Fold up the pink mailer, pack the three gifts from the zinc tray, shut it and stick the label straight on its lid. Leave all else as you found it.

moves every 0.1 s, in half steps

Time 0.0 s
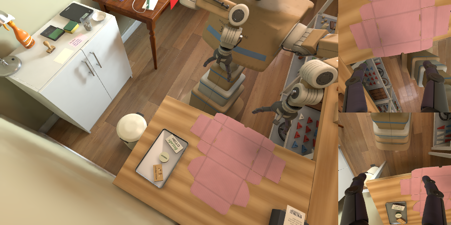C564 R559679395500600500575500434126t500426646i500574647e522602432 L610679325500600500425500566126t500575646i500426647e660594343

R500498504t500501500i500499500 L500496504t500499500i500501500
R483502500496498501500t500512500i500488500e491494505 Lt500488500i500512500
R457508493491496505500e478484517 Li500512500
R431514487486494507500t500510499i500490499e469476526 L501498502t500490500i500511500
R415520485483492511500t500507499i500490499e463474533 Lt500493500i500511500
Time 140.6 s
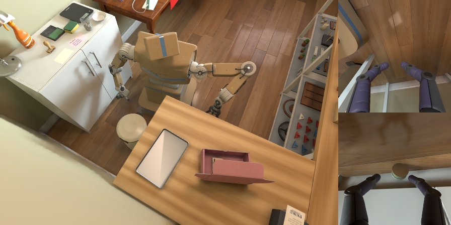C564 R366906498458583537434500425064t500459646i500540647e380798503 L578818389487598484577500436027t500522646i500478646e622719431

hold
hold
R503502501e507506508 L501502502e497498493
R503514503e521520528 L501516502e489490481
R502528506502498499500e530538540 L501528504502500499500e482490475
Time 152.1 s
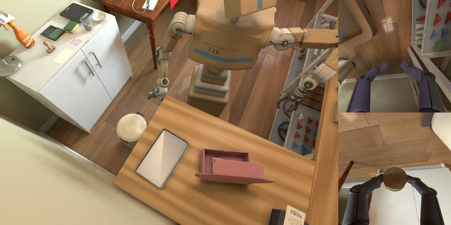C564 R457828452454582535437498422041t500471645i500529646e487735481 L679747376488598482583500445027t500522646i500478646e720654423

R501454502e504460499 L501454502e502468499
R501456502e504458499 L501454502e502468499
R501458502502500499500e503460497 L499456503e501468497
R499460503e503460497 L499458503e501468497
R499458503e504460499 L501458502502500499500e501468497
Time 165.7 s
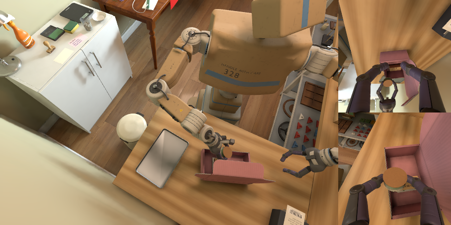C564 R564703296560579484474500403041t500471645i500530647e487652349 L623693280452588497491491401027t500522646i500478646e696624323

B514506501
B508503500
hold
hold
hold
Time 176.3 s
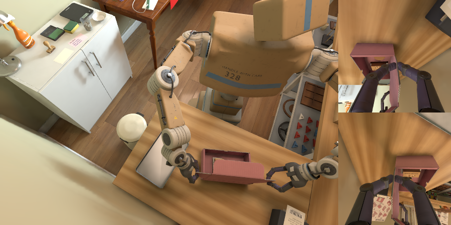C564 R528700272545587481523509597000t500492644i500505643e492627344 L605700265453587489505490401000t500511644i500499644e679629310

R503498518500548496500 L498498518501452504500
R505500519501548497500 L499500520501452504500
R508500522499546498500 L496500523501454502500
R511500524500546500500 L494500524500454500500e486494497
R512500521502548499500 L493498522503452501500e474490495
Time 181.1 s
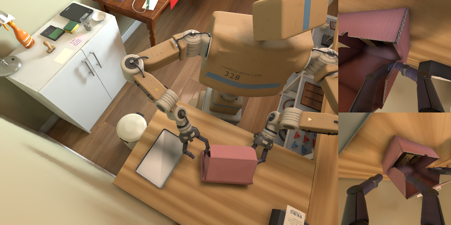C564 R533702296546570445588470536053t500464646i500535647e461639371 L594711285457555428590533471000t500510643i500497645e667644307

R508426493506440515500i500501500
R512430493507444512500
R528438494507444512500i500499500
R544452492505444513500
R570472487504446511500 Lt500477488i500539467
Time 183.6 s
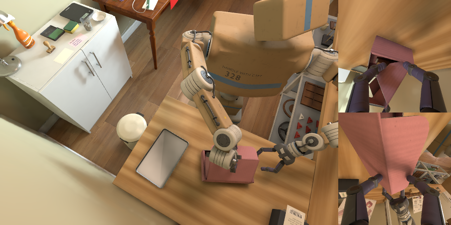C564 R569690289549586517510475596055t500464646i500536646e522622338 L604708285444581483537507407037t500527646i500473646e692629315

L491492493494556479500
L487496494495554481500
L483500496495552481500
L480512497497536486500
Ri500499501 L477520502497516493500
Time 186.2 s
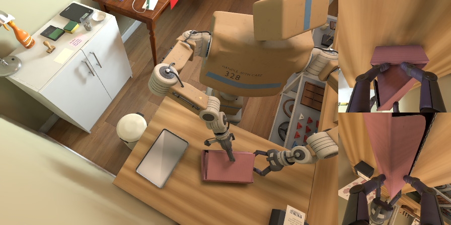C564 R570702294545580460505543590038t500472645i500527646e492625345 L598714285456590502495500400026t500522644i500480645e673627309

R500514504484500502500t500504500 Lt500511503i500491502
Lt500511503i500491502
Li500491502
Lt500511502i500492502
R500504500498500501500 Lt500511502i500492502
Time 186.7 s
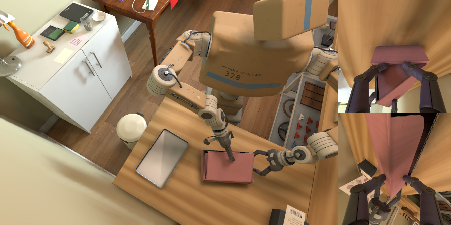C564 R570703295545577454505549587037t500473646i500526646e491627345 L598714285456590502495500400035t500526646i500475646e673626309

R500512504492500501500i500495499
R497520510487500500500t500502500i500497500
R498522511494500500500t500501500i500499500 Li500493502
R497518510504500500500t500499500i500501500
R499514509517498500500
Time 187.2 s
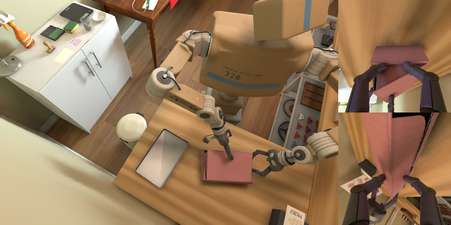C564 R570707297545574450505554584039t500472646i500528646e489631345 L598714285456590502495500400038t500529646i500474646e673626309

R499512509528498500500 Lt500507502i500492503
R499512509528500500500
R498514511522500500500i500499500 Lt500506502
R498520511517500500500t500504499i500494499 Lt500505501
R499524509517500500500t500506499i500492499 Lt500504501
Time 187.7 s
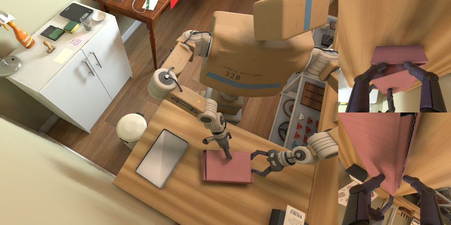C564 R570710299545582465505537593040t500470646i500527646e491631344 L598714285456590502495500400039t500530647i500474647e673626309

R499528509517500500500
R499528509517500500500t500507499i500495499 Lt500503501
R498518507511500500500t500502500i500505501 Lt500503500
Rt500501501e507498497 Lt500502500
R497500503502500499500t500500501 Li500493502
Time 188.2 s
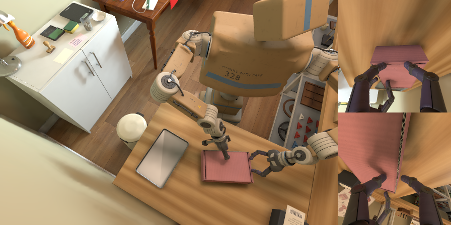C564 R570716301546585475505526597033t500473646i500523646e493633342 L598714285456590502495500400040t500530647i500474647e673626309

R499500503 Lt500501500
R498496501t500506500i500497500 L500504504t500501500
R493480503t500508498i500489498 L514484503t500499500i500492501
R484458504502502499500t500519493i500474490 L532464501503498501500
R466444500504514500500t500527487i500462480 L548450492514486510500t500497499i500501499
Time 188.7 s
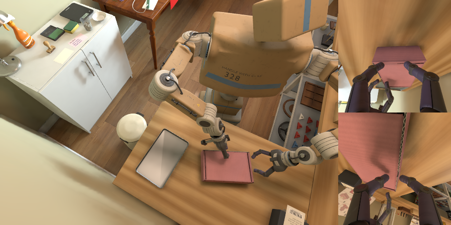C564 R568712301546585476506525597014t500483644i500514644e492630344 L601711285456590503496501400046t500529647i500467648e677625311

R445444491510530503500t500496502i500507503 L558452483529474519500t500494500i500507499
R431458481514542503500 L551470477537468525500t500494500i500507499
R424472473518550504500t500488505 L540488474540464528500t500495500i500507499
R420480470518552504500 L533498473543462529500i500506500
R419480471517552504500 L531500475543462529500t500497499i500504499
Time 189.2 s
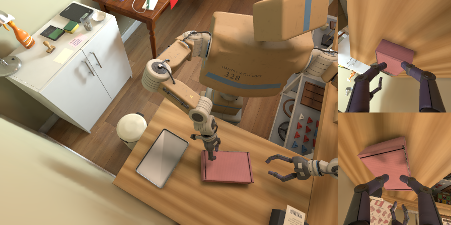C564 R549703295533590472542513590024t500479646i500520646e486623349 L613704278434574514521536409030t500522646i500475647e692633314

R417480471518552504500e498480507 L532500477543462529500t500492498i500511497
R417478471518554504500 L532500477543462529500t500499500i500502500
R419478471517554504500 L530502478542464527500t500502501
R421480472517552504500 L530506478542462527500
R429482475516546503500 L530506478541462529500
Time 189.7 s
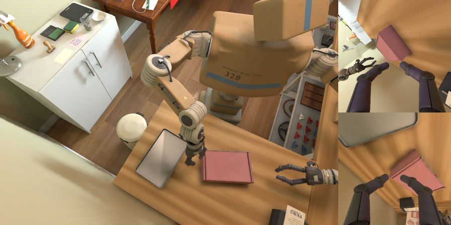C564 R527698286517595475581501559026t500478646i500521647e487619350 L621704271413548512534574443025t500521646i500479647e701648319

R441484479512538504500 L533508479541462529500t500501500
R466490489507522502500 L533514481542462527500
R489496498503508501500 L535520480542462527500
L537526480541462529500
L537530480541462529500
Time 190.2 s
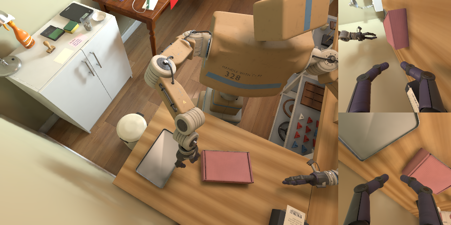C564 R518696283511597479590499543026t500478646i500521647e490618348 L631709264403522492523597488026t500522646i500479647e706665327

L535532480540464528500
L532530484536466523500
L519518493520480514500
L506504500507492506500
hold
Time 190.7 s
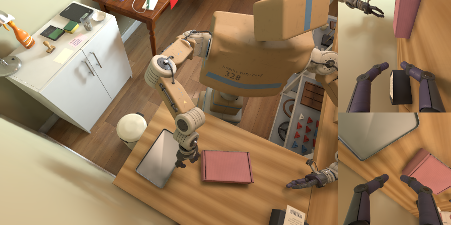C564 R518696283511597479590499543026t500478646i500521647e490618348 L638715260404510474506598517026t500522646i500479647e707676334

hold
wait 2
R497498503 L497496503
L495496504
R496498501
hold
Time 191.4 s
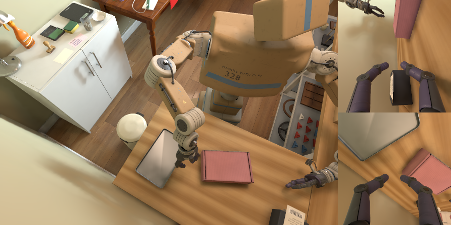C564 R518696283511597479590499543026t500478646i500521647e490618348 L638715260404510474506598517026t500522646i500479647e707676334

L499496503
R500498504
B501504498
B504514493
B507528486
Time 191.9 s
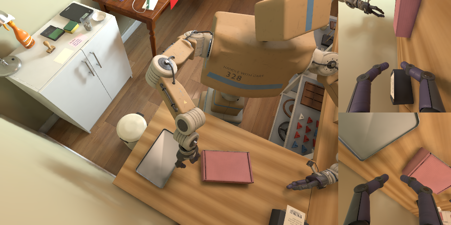C564 R519696282511597478591499542026t500478646i500521647e492618348 L639715258404510475506598516026t500522646i500479647e709676331

B510541480
B513551476
B514555474
B514554473
B512548476
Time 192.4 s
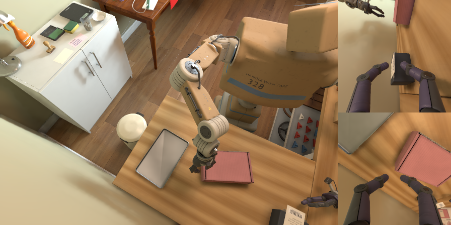C564 R535696276509597478594499533026t500478646i500521647e511618345 L651715240402510484507598516026t500522646i500479647e726676309

B510540481
B506527487
B503513494
hold
hold
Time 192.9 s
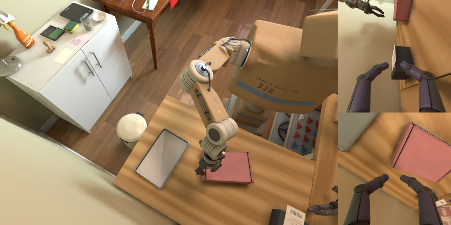C564 R539696274508597477595499530026t500478646i500521647e520618343 L655715235401510487508598515026t500522646i500479647e734676298

hold
hold
hold
hold
hold
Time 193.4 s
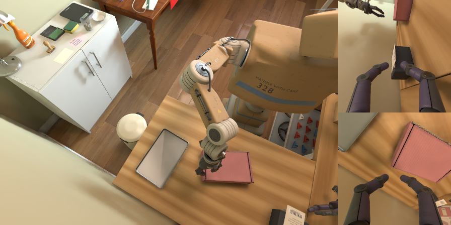C564 R539696274508597477595499530026t500478646i500521647e521618343 L655715235401510487508598516026t500522646i500479647e734676298

L482498504
L465500504t500499500i500501500
L452500503t500495498i500506498
L447500501t500495500i500504500
L449500502t500497499i500504499
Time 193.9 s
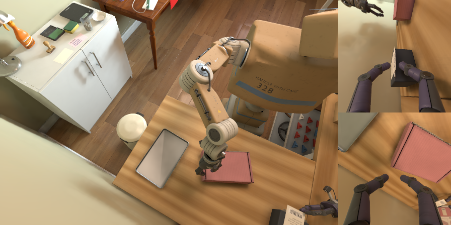C564 R539696274508597477595499530026t500478646i500521647e521618343 L646716235401510487508598516019t500518645i500483646e730678297

L456500504t500498501i500502501
L465500504t500499500i500503500
L472500504t500495499i500507498
L482498504t500499500i500502500
Lt500496499i500505498
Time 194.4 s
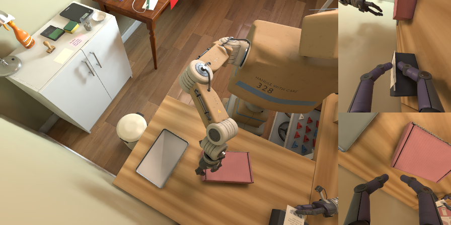C564 R539696274508597477595499530026t500478646i500521647e521618343 L637717235401510488508598516010t500514645i500488645e725680295

Lt500501501i500497501
Lt500497501i500502501
Lt500497501
Lt500495500i500503501
Lt500495500i500504500
Lt500495500i500505500
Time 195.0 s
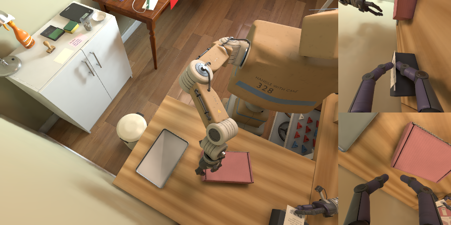C564 R539696274508597477595499530026t500478646i500521647e521618343 L637717235401510487508598516002t500509646i500490647e725680295

Lt500496500i500505500
Lt500499499i500502499
L499496503t500496497i500507496
L498494501502500499500t500494497i500509495
L497480499511500494500
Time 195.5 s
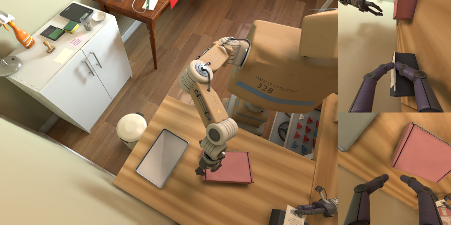C564 R539696274508597477595499530026t500478646i500521647e521618343 L637716235401510488508598516000t500507645i500493646e725680295

L496466495519500489500
L495458493523500487500
L495452493523500487500
L497448497515500490500
L498444501509500495500
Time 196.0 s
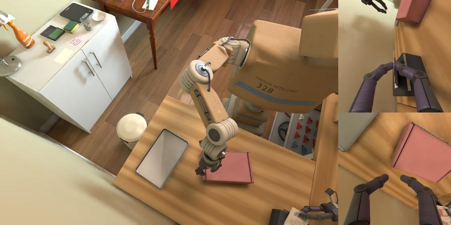C564 R539696274508597477595499530026t500478646i500521647e521618343 L636706233403522490518592534000t500506646i500493646e728671292

L500442504502500499500
L500446504497500503500
L500468504
L500486504
hold
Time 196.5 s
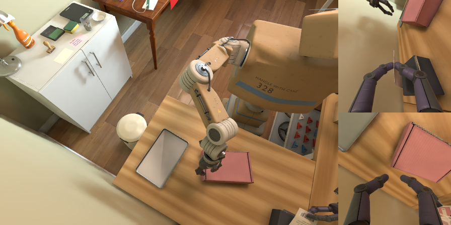C564 R539696274508597477595499530026t500478646i500521647e521618343 L636697233403522490517593534000t500506646i500493646e731668292

hold
hold
hold
L499498503
L501498502
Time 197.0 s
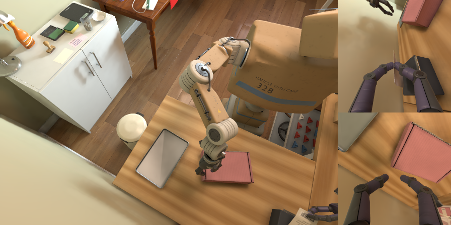C564 R539696274508597477595499530026t500478646i500521647e521618343 L636697233403522490517593534000t500506646i500493646e731668292

hold
hold
hold
R519504499 L474496522498496501500
R541510495 L450494544497492499500
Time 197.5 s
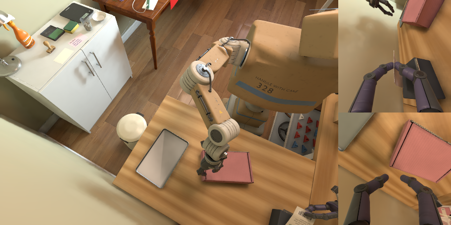C564 R541696274508597477595499531026t500478646i500521647e521618342 L634697234403521489517593534000t500506646i500493646e731669293

R549514494 L436490558498490501500e505520513
R545512494 L426490564498488501500e497522510
R526506496498500501500 L423490567498486501500e485528506
L422492570498486501500e475534503
L420492571498486501500e463538499
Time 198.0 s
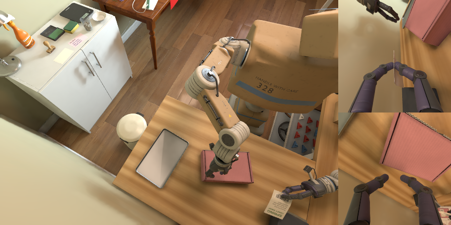C564 R550699272507597477595500530026t500478646i500521647e526620338 L615695251405521478513593534000t500506646i500493646e730675295

L421494568498486501500e452542499
L422496566498486501500e442546500
L423500567498488501500e433550504
L423506567498488501500e423556512
L421508568498486501500e414560522
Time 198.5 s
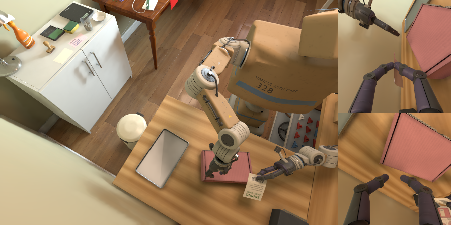C564 R550699272508597477595500530026t500478646i500521647e526620339 L591696270409520465507594534000t500506646i500493646e714689297

L423508567498486501500
L423510567497486499500
L424512565497486499500
L424510565498486501500
L436508558498488501500e408526556
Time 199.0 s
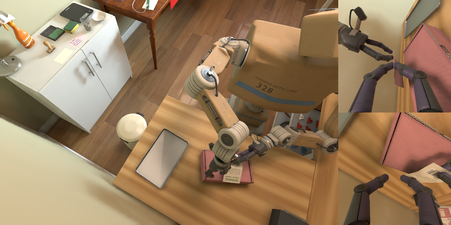C564 R550699272508597477595500531026t500478646i500521647e526620339 L570699287413520454504594533000t500506646i500493646e688704310

L449508547498490501500e424512543
L471502526498492501500
L491498510
hold
hold
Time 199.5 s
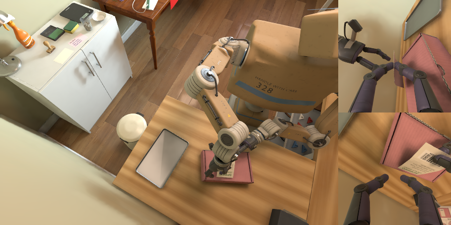C564 R550699272508597477595500531026t500478646i500521647e526620338 L564700292416519450502594533000t500506646i500493646e677706316

hold
hold
R503496501 L504498500
R504496500
hold
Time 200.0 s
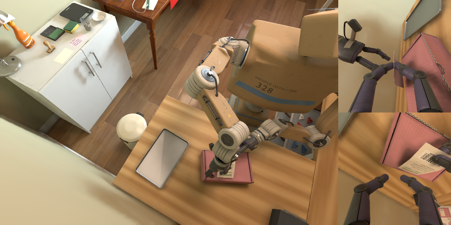C564 R550699272508597477595500530026t500478646i500521647e526620338 L565700291416519450502594533000t500506646i500493646e677706316

L503496501
hold
R503498503 L503498501
R515508505 L502506499
R526516507 L501514497
R533520507501498502500 L501516497506500500500
R535520508 L502516499513500500500
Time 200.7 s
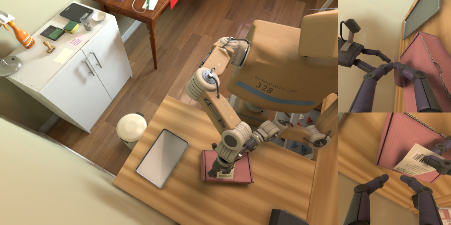C564 R554703273507597477595500531026t500478646i500521647e527622337 L565703291416520450502594534000t500506646i500493646e678706317

R533520507500500500500 L503514501517500500500
R531522508 L503514503519500499500
R524526508 L503508503513500500500
R518530508
R514530508
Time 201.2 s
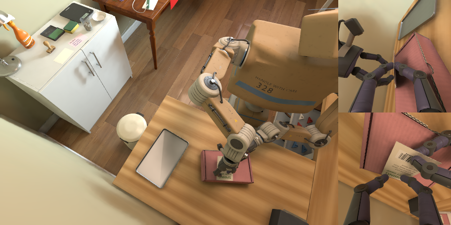C564 R561709274507597477595500531026t500478646i500521647e529626335 L565706291416526453502589545000t500506646i500493646e679707317

R511526507
R506518504
R503514503
R501512504 Lt500494497i500507497
Lt500495498i500505498
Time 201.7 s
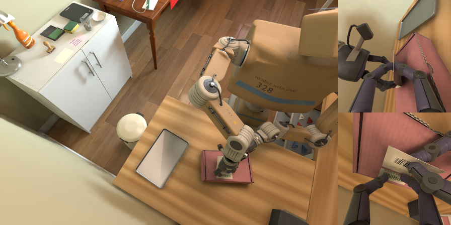C564 R562714275507597476595501531026t500478646i500520646e529628334 L565706291416526453502589545000t500506646i500493646e679706317

Ri500501501 Lt500498499i500502499
Lt500501500i500499500
Lt500504500i500497500
Ri500502501 Lt500506500i500495500
Rt500500501 Lt500514500i500489500
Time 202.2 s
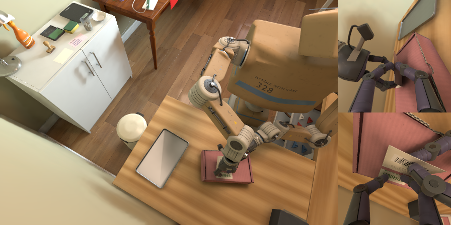C564 R562714275507597476595501531025t500478646i500521646e529629334 L565706291416526453502589545003t500510646i500490646e679706317

Lt500514500
Lt500512500
Lt500507500
hold
Ri500502501
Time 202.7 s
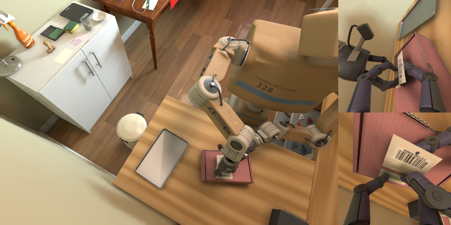C564 R562714275507597476595501531025t500479646i500521646e529629334 L565706291416526453502589545028t500525645i500481646e679706317

Lt500499500
Lt500498501
Lt500497501
Rt500499501 Lt500497501
hold
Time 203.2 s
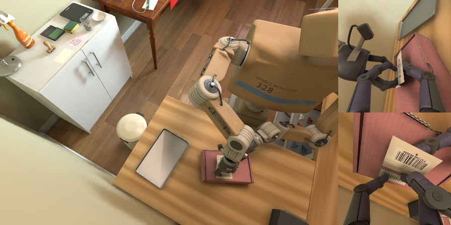C564 R562714275507597476595501531025t500479646i500521646e529629334 L565706291416526453502589545024t500522646i500481646e679706317

Lt500498500
hold
Ri500503501
hold
Rt500499502
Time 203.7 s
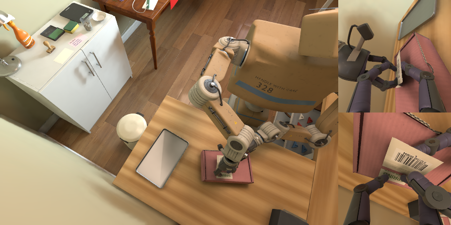C564 R562714275507597476595501531025t500479646i500521646e529629334 L565706291416526453502589545022t500520646i500481646e679706317

L501496508
L501492515
Rt500498501i500502501 L502492516
L500490522
Rt500497501 L500486530t500497499
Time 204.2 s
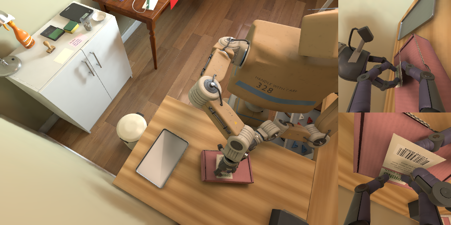C564 R562714275506597477595501531026t500479646i500522647e529628334 L565706292416526452502589545025t500522647i500481646e678707319

L509480535
L536470527t500496498e516502498
Rt500496501 L563462519e539504490
Rt500496501 L570464510e545504489
Ri500503502 L560472505t500498499e539498483
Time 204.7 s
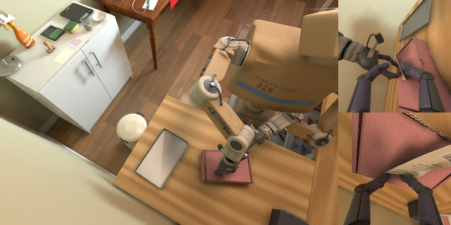C564 R563714275507597477595500531025t500480646i500521647e529629334 L574699298416526453502589545022t500519645i500481646e684708319

Ri500502501 L536482499t500499500e523494483
Rt500495501
L501498502
Lt500501500
Rt500495502 Lt500501501
